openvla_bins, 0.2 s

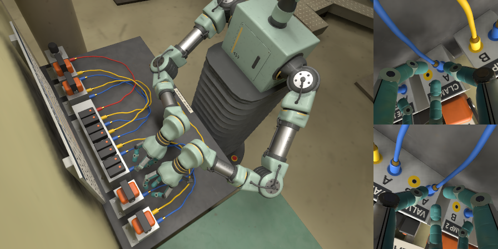R -187 153 902, -64 64 42, 60 76 -24, 27, tips 0 -21 147, 18 11 146, -18 11 147. L -130 239 868, -67 61 42, 46 79 -40, 28, tips 0 22 146, 19 -11 146, -19 -11 147. Base. Camera 962, 15 -47 -87

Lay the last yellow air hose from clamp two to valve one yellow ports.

136 114 121 129 156 136 48 128 128 128 128 128 128 128 128 128 141 120 118 147 131 108 50 128 128 128 128 128 128 128 128 128 128 128 128
